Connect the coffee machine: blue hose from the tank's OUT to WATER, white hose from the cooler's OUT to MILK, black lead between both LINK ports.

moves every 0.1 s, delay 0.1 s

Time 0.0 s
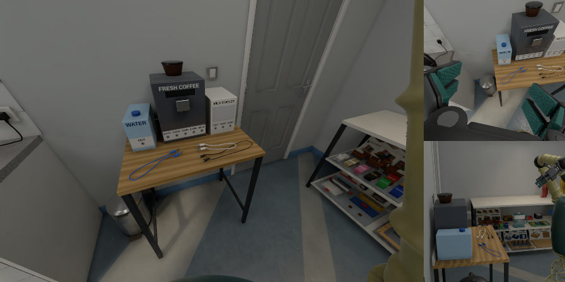C535 R414496299476562574595532504112e543465292

hold
B500500506
B500500520
R499500500 B500500537
R498500499 B500500551
B500500558
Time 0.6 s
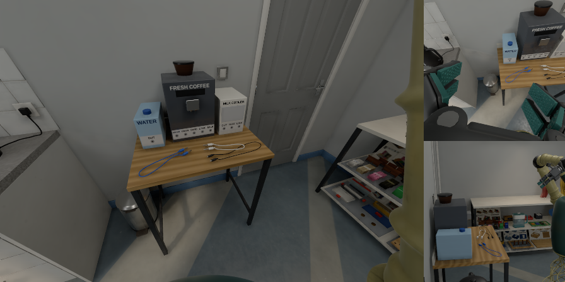C535 R414496299476562574595532504112e544465292

B500500558
R500500500 B500500551
B500500537
B500500520
hold
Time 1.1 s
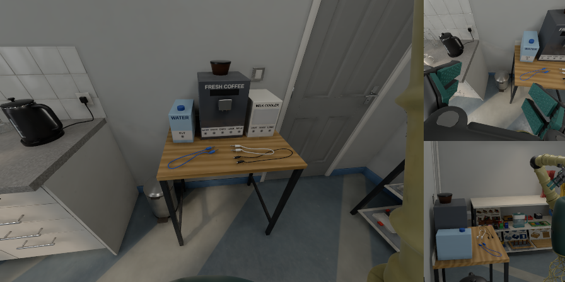C535 R414496299476562574595532504112e543465292

R502499501
R501500501
hold
hold
hold
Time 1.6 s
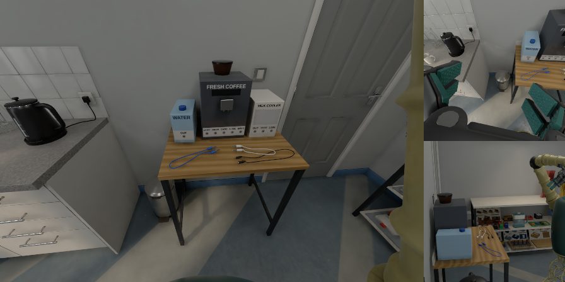C535 R414496299476562574595532504112e543465292

R506508509500503499460
R513517519500506498460
R518524527500508497460
R521529532499509497464
R522531533499510497500
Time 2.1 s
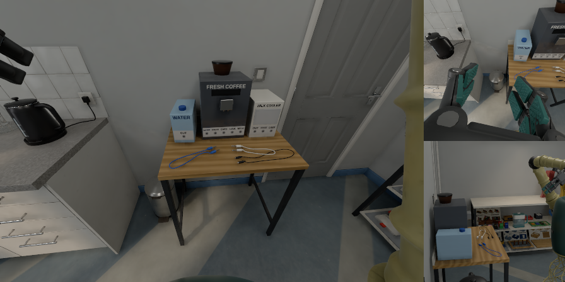C535 R420504308485563576596529495065e545466294

R523531534499510496500
R523530533499510496500e505509514
R522530533499510497500e504509515
R522531534499510497500e504509514
R523531534499511496500e503509514
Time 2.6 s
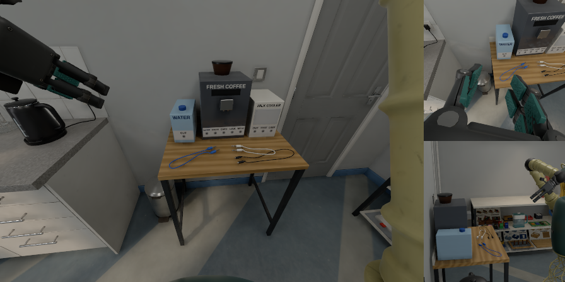C535 R433522327503565576594523477056e549470302

R523531533498511496500
R522531533498510497500
R522531533498510497500
R523530533498510497500
R522530533498510498500
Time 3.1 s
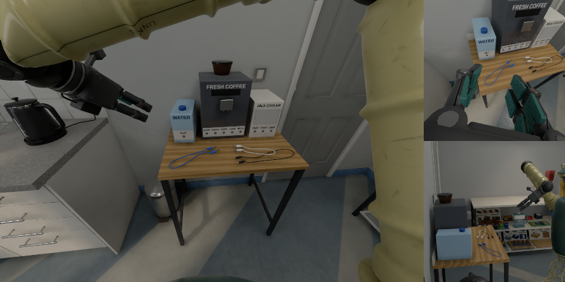C535 R446539345522567571589516458056e551476310

R522530533498510498500
R522530533498510497500e502516518
R522531533498510497500
R522531533498510498500
R522530533498509498500
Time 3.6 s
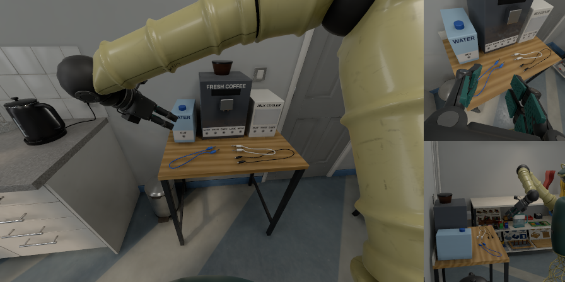C535 R459556364538568563580510441056e552484319

R522531532498509498500
R522532532498509498500
R521532532498508498500
R521532532499507499500e503521519
R521533531500507499500e503522519
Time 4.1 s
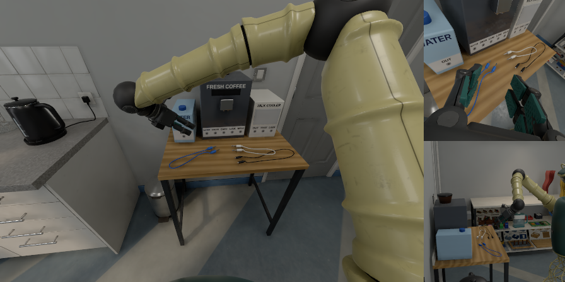C535 R471574382551569552569504428056e553493328

R521534531500506498500e501522517
R520534531500506498500
R520534530501506498500
R520534531501505498500
R520534530500505498500
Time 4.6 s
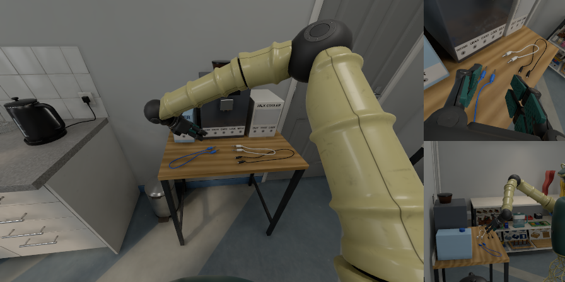C535 R483593400559567545559502419056e554505338

R519533530500505498500
R518532529501505498500
R514525522501504498500
R510517515501502499500
R505508507500501500500
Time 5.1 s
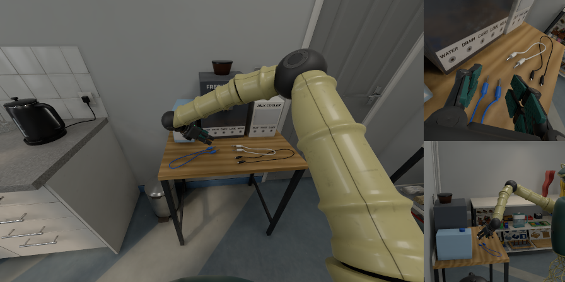C535 R493610414566564539551500414056e552518345

hold
hold
hold
hold
hold
R500505501502500497472
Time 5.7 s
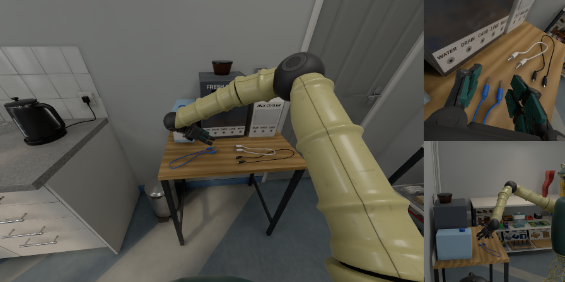C535 R494611415566565539551500414056e553519346

R500511502504500494500
R498517503506500491500
R498521503507499489500
R499521502505499491500
R500519502504500494500
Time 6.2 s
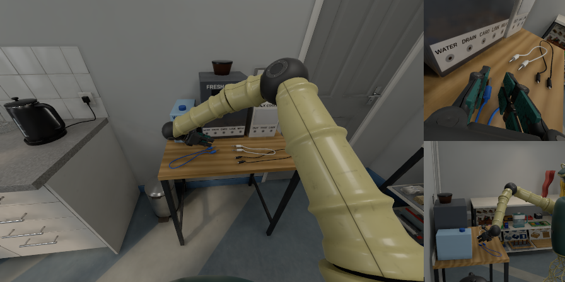C535 R494618417573552544551500414028e543523348

R500516501
R499513500
R499507500
hold
hold
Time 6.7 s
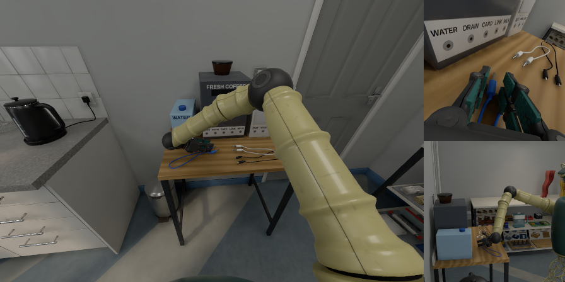C535 R493626417576547545551500414028e538528350

R500500500500500500472
hold
hold
hold
R500497499500499500500
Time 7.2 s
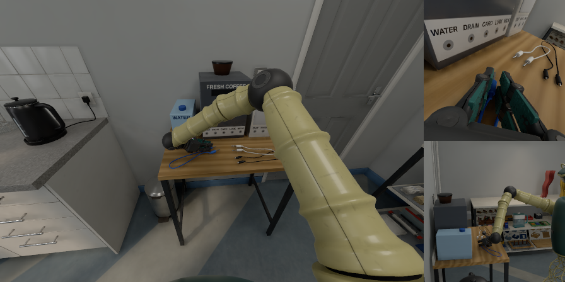C535 R493626417576547545551500414014e538529350

R497486498500497500500
R492475498500495499500
R486471496500490499500
R481475494500485499500
R480485494501483499500
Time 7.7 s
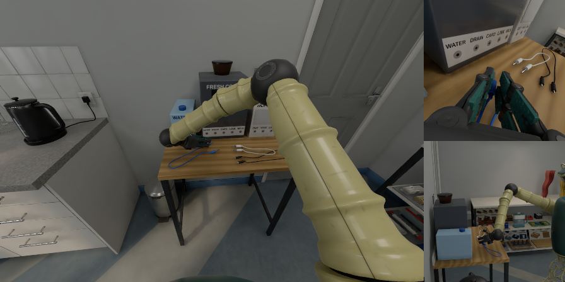C535 R490617416572546552559500419014e539522347

R480496494501482499500
R480502495501482499500
R481501495501482500500
R482501495501482500500
R483501496501482500500
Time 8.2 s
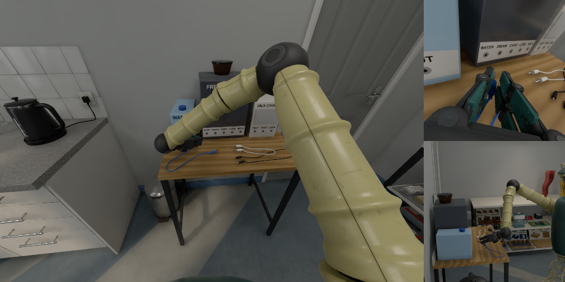C535 R479614413551544574583500443014e540514343

R483502497501482500500
R483501497501481500500
R483501498501481500500
R482501500501482500500
R480502504501484500500
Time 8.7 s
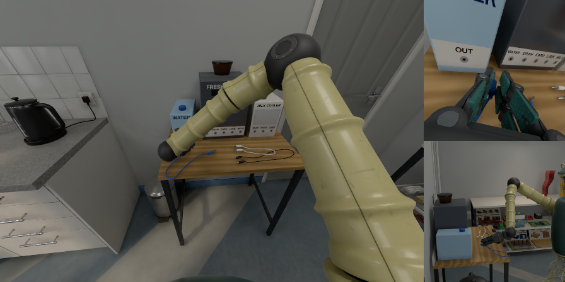C535 R469615412522542588597500475014e544511341

R478503509501486500500
R479503512500489500500
R482502512500493500500
R490500508500496501500
hold
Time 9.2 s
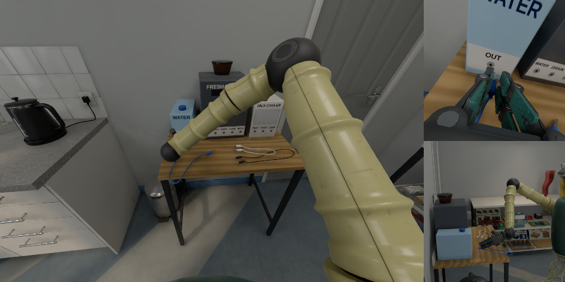C535 R458616417502541591600499498014e544513342

hold
hold
hold
R499500502
R499499504
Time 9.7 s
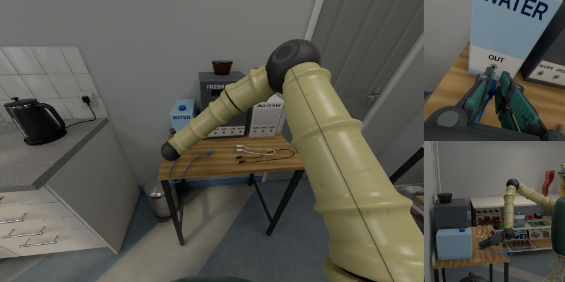C535 R457616417500541591600500500014e545513343

R498500505499499500500
R498500506
R499499506
R499499505
R499500505500499500500
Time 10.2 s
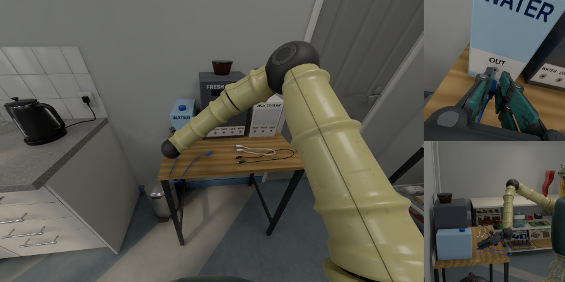C535 R456616420500542591600500500014e545514343

R500500505
R501500505e498499499
R500499505
R500499506
R500500506
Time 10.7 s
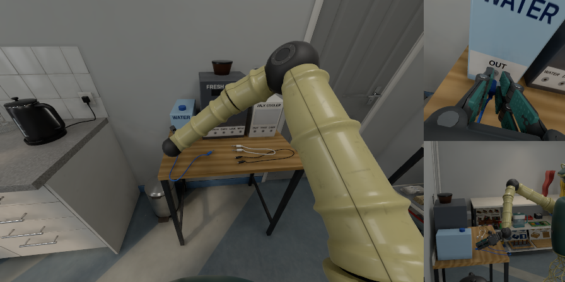C535 R456616423499542591600500501014e545514343

R500500506
R500500506
R500500507
R500500508
R500500507
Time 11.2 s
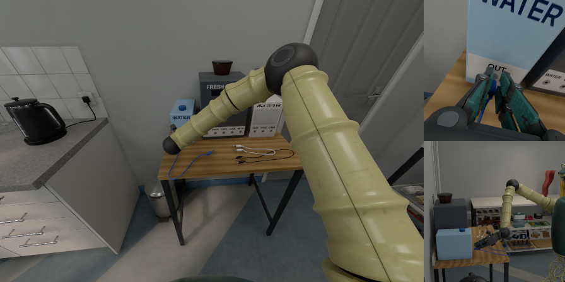C535 R456616426499542591600500501014e545515344

R500500508
R500500510
R501500511501500500500
R501500513
R501500511
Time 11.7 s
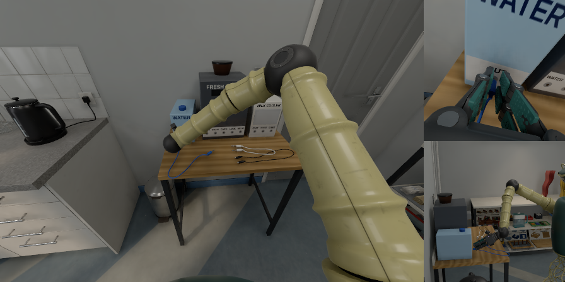C535 R456616428499543590600500501014e545516344

R501500510
R501500510
R501500513
R501500515
R500501501501500500500
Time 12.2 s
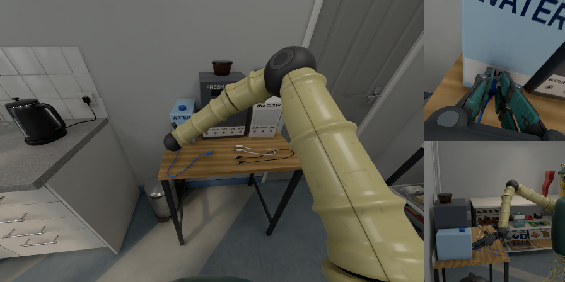C535 R456616430499544590600500501014e545516345

hold
R500501501502500500500
hold
hold
hold
R500500500500500500500
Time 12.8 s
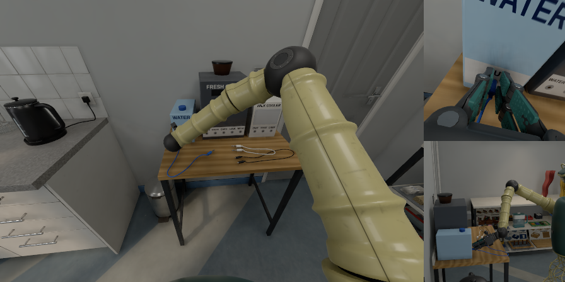C535 R456616430499543590600500501014e545516345

hold
hold
hold
R500500500500500500516
hold
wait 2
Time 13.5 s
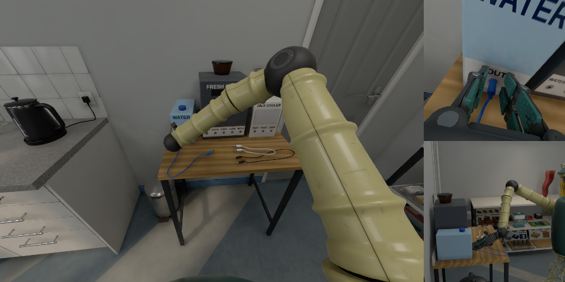C535 R456616429499543590600500501031e545516345

R500499499
R500491493
R501482486499501500525
R506475478496503500500
R510475474493505500500
R517482479491509500500
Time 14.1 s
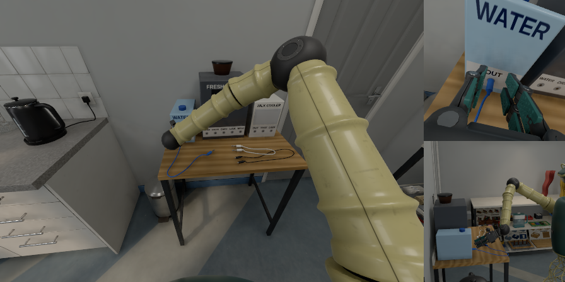C535 R457609424500546589600500499047e548510341

R523492485490513500500
R525498488490514501500
R527499488491515501500
R528501486492516501500
R528504485494517502500
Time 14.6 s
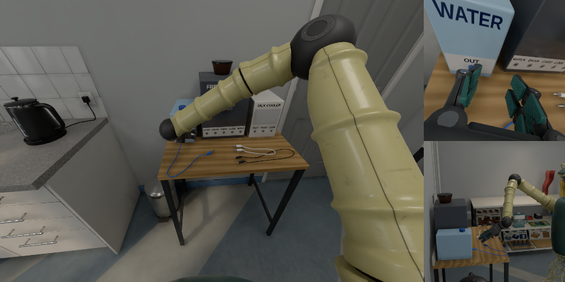C535 R470604414518560578597500477056e554503337

R529509486496517501500e504498499
R531513486497517500500e501500500
R531516485499518500500
R529518486500517500500
R523517489501513499500
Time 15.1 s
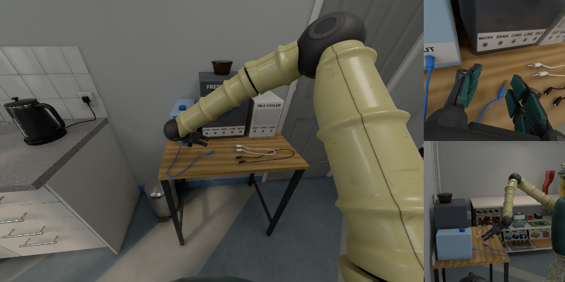C535 R486609406539565565586501448056e557503336

R516512492501509499500
R509506496500506499500
hold
hold
hold
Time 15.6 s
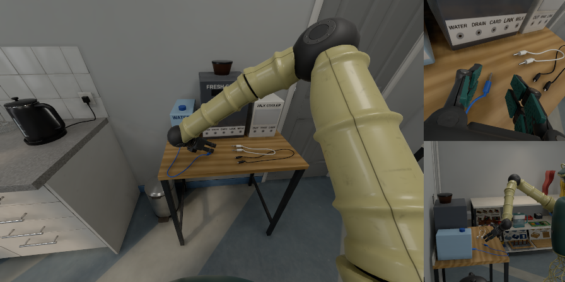C535 R493615402549565559577500436056e556505338

R499503501503501497472
R499507502507502494500
R498511504510503492500
R499512505511503490500
R499513503510503491500
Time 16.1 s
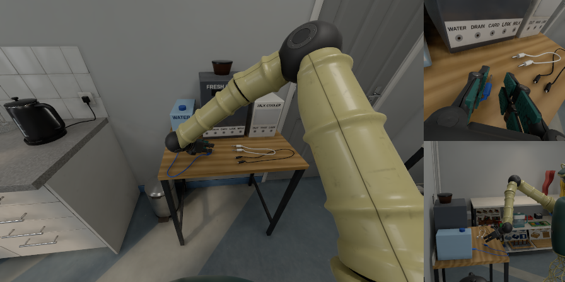C535 R493617404555555563575500434027e548506339

R499514502508503493500
R499515502505502496500
R500514501502500498500
R500509499
R500503499
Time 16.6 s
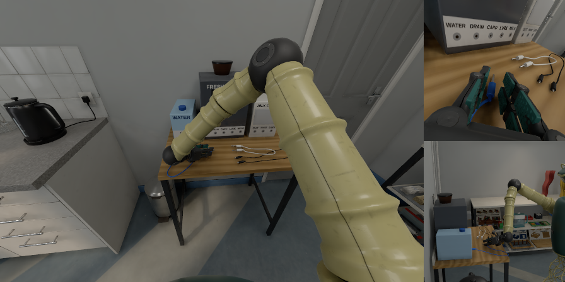C535 R493625405563540566573500431028e534513341

hold
R500500500500500500472
hold
hold
hold
